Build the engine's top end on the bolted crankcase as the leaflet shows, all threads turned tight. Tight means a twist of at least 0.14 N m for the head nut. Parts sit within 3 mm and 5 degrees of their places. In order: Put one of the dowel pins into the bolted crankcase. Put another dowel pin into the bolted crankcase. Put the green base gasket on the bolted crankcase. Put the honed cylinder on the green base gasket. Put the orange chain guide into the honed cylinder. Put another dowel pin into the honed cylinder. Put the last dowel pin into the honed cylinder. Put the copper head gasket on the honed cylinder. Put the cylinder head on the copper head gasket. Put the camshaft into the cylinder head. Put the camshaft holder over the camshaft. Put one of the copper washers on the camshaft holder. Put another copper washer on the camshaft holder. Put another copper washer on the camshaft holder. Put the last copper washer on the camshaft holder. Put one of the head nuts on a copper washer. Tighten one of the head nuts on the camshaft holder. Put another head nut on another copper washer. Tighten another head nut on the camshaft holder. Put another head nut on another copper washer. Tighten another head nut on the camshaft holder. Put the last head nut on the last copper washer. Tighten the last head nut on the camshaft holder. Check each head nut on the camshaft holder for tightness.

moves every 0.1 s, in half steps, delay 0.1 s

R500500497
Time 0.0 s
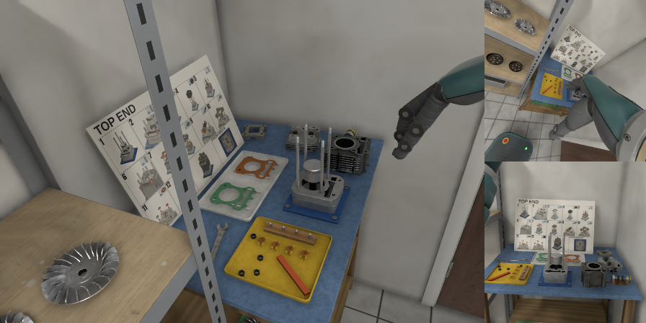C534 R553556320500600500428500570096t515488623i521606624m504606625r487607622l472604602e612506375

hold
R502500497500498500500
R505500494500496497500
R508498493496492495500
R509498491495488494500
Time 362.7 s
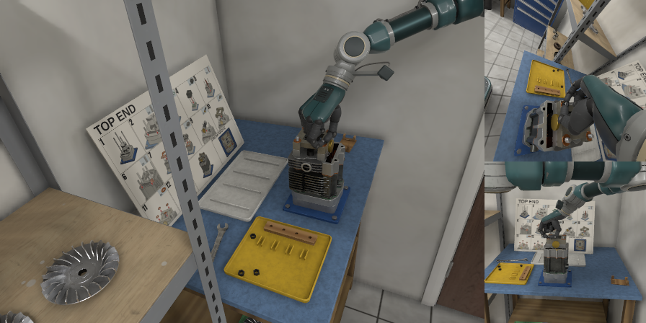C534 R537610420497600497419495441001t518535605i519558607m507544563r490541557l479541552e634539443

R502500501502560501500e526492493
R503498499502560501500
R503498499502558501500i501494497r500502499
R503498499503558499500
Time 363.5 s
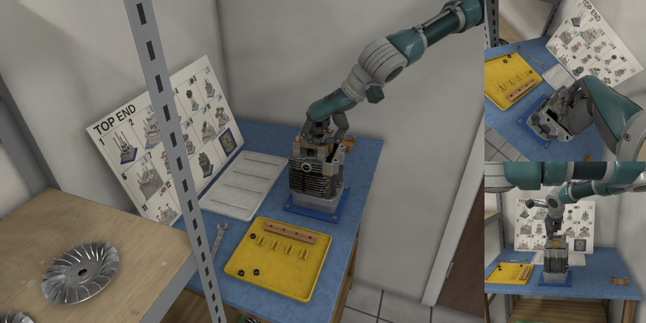C534 R538610421496600501404496528002t518535605i519558607m507545563r490543556l478542551e638539443

R501498498502604501500
R501496498503612499500
R502496497503606499500e382502493
R501496498503586499500
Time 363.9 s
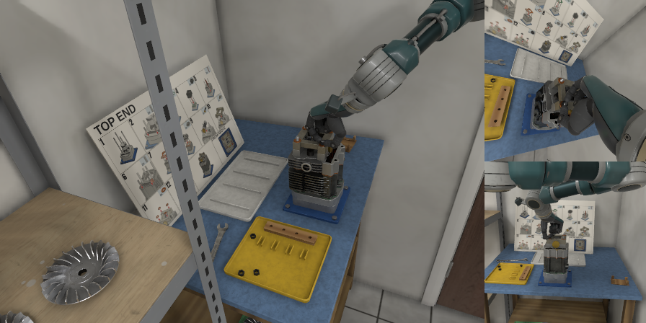C534 R538610421497600504447495585002t518534606i519557607m507545563r490543556l478542551e619541444

R501496498503562499500
R501496498501538498500
hold
hold
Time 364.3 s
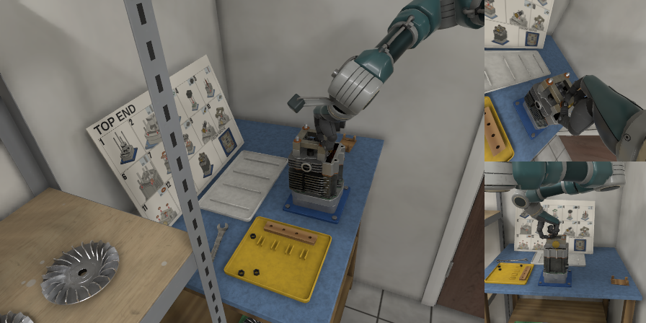C534 R538610421499600506492494600002t517534606i519557608m507545563r490543556l478542551e604542442

R500496500500496500500i501495497
R500496500500488500500t500502499i500498499
R499496502498472499500t500499500i500501500e529488507
R499498502498454499500
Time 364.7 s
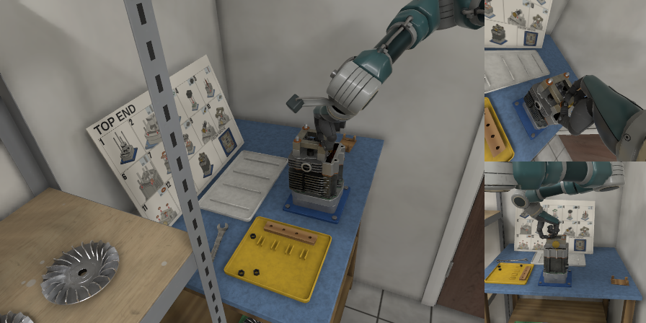C534 R538610421499600506490494599002t517534606i519557608m507545563r490543556l478542551e604542442

R500500500498430499500t500498500i500502500
R500500500498408499500t500498499i500503500
R500500500497394501500
R501500498497388501500t499499499
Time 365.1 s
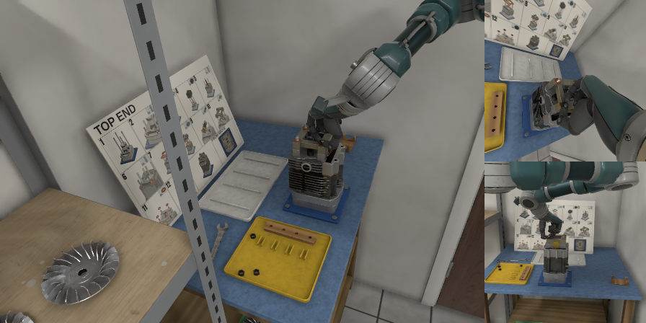C534 R538610421498600505454494588006t518531607i519559608m507545563r490543556l478542551e618540444

R499498497497400501500
R499498494497418501500i499502500m500499502r500499502l500499501
R499500494497426501500t500501501m500499506r500498504l500499504
R499498494498432503500m500498507r500497505l500499503
